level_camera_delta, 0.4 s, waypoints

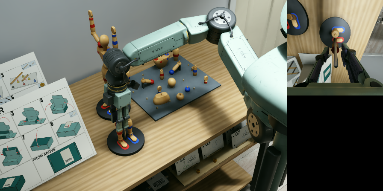R -134 936 925, -7 100 -6, 62 -1 -79, 37. Base. Camera 1058, -3 66 75, 100 5 0

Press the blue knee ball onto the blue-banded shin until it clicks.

R510410508499494499500
